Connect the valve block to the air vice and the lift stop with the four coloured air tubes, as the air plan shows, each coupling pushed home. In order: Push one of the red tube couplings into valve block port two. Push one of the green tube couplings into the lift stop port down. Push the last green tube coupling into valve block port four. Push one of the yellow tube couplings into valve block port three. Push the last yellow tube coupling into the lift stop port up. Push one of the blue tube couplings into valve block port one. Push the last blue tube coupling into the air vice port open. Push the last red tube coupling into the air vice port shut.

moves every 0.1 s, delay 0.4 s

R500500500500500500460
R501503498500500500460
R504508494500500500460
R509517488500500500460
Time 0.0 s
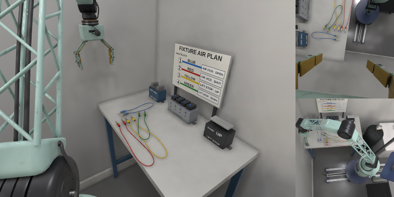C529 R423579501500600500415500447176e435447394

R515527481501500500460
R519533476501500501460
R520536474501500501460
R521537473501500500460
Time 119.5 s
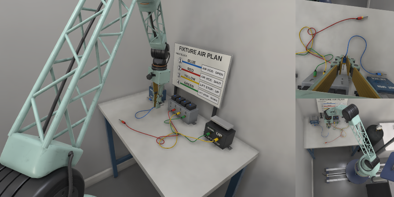C529 R519638483497600498449500586013e492468409

R507505505
R503502502
R501501501
hold
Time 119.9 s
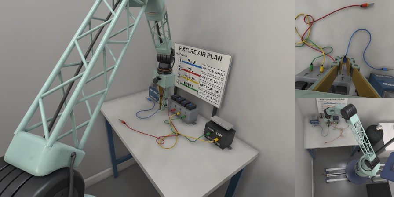C529 R526645488498600499448499585013e496475413

hold
hold
hold
R501500501
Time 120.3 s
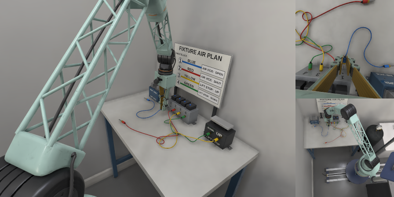C529 R527645488498600500448499585013e497475413

R503500502
R505500503
R506500503
R505500503500499499500
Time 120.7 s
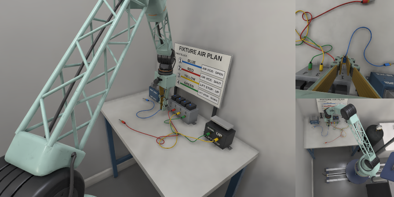C529 R527645488498600500448499585013e497475413

R505500503
R505500503500500499500
R505500503
R505500504
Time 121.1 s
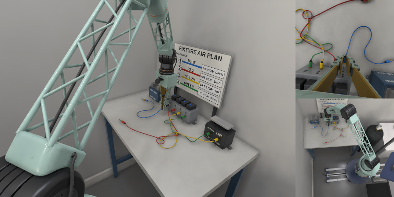C529 R530645489498600500447499585013e498477414

R507500505
R508501505
R506501504
R506501504
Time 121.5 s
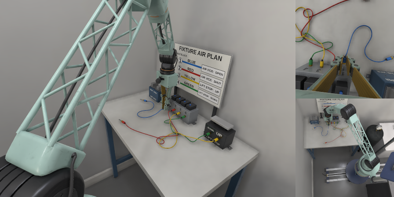C529 R531645490499600499447500585013e498478414

R506501504
R506501503
R506501504
R507501505
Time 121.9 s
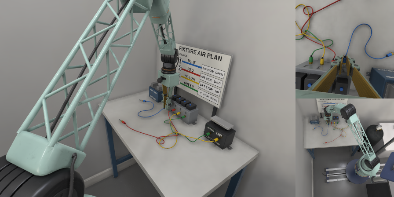C529 R534645492499600499447500585013e500479415

R509501506
R509502506
R509502506
R509502506
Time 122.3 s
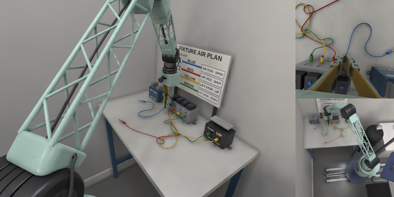C529 R535645493498600499447500585013e501480415

R509502506
R500501500501500499500
hold
hold
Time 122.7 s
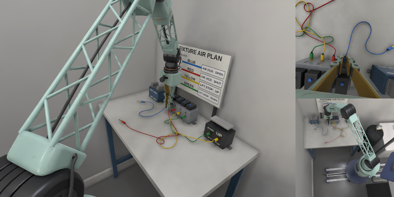C529 R537645494498600498447500585013e502482416

hold
hold
hold
R500501500501500499500
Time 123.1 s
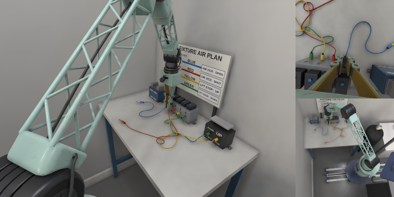C529 R537645494498600500447499585013e502481415

R499502499
hold
hold
R501501500499500500500
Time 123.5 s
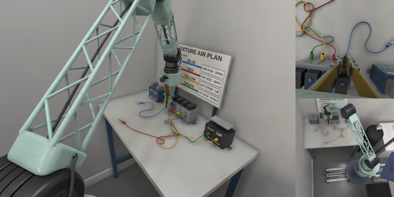C529 R537645494499600499447500585013e502481415

R502501501
hold
R502501501500500499500
R501501501
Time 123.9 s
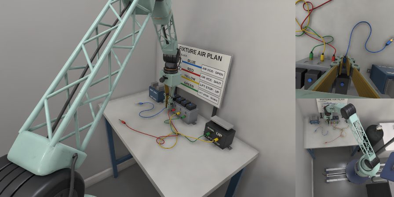C529 R537645494499600500447500585013e501480415

hold
R501501500
hold
hold
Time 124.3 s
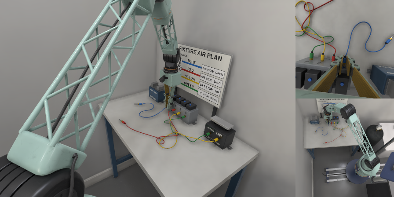C529 R537645494500600499447501585013e501481416

hold
hold
hold
hold
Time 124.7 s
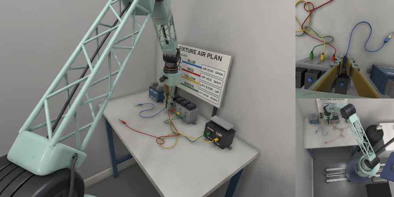C529 R537645494499600499447501585013e501481415

hold
hold
hold
hold
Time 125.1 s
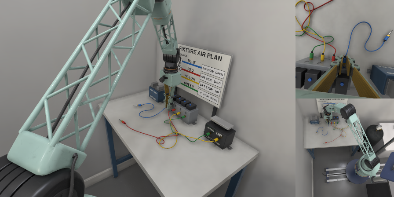C529 R537645494499600499447501585013e501481415

hold
hold
hold
hold
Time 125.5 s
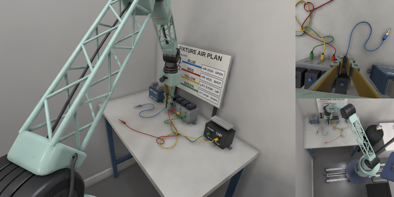C529 R537645494499600499447501585013e501481415

hold
hold
hold
hold
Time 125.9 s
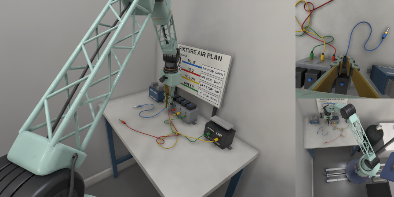C529 R537645494499600499447501585013e501481415

hold
hold
hold
hold
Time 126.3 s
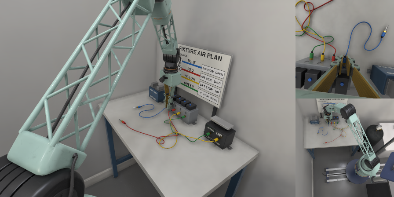C529 R537645494499600499447501585013e501481415

hold
hold
hold
hold
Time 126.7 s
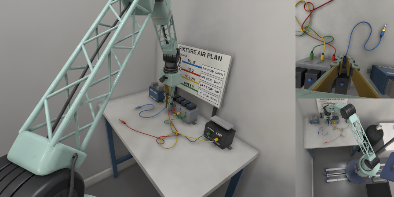C529 R537645494499600499447501585013e501481415

hold
hold
hold
R500500500
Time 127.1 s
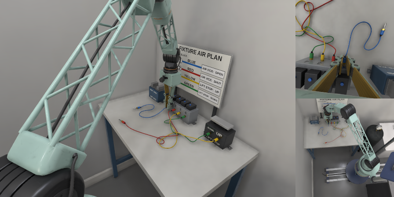C529 R537645494499600499447501585013e501481415

hold
hold
hold
hold
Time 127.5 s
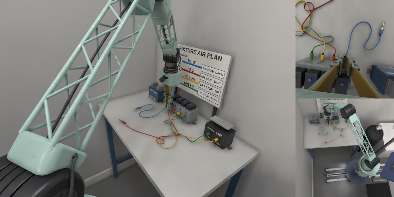C529 R537645494499600499447501585013e501481415

R500500500
hold
hold
hold
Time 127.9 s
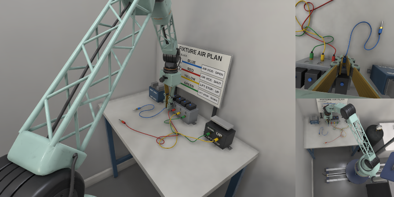C529 R537645494499600499447501585013e501481415

R500501500500500500514
R500501500501500500500
R500498500
R498493498
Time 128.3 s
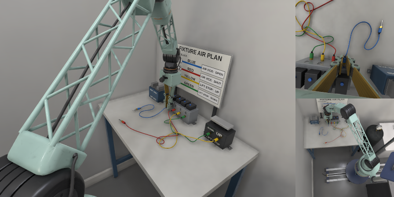C529 R537645494500600499447501585013e501481416

R492487495
R487483492500499500500
R482481491500496500500
R480482492499491500500
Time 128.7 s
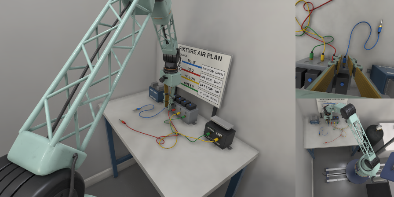C529 R536644494499600500447500585027e501479415

R480488495499483500500
R482493500499477501500
R485498503499473501500
R486500506500471500500
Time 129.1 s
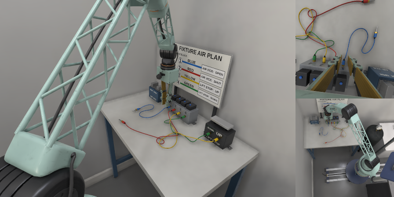C529 R529636490500600500442500581027e495472410

R487501507500470500500
R488501507500470500500
R488501507500469500500
R487500506501469500500
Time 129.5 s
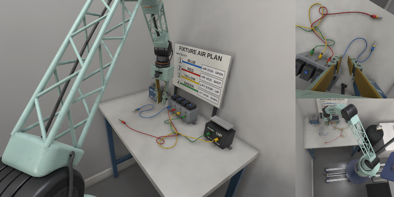C529 R522635491500600500415500553027e491470410

R487500506501470501500
R488501506500470501500
R488502506500470500500
R487501506501470500500
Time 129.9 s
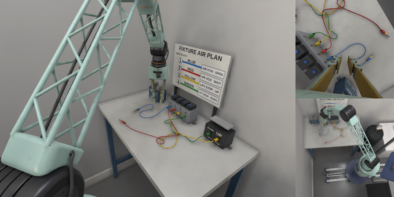C529 R517635494501600500401501510027e488470412

R487500506501470501500
R488501507501470501500
R488502507501469501500
R488501506501469501500
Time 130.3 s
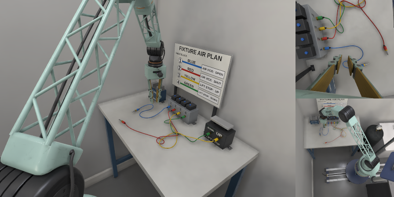C529 R512635497500600501406500465027e485471413

R487500506500470501500
R487500506500470501500
R487501507501470500500
R488501507501470501500
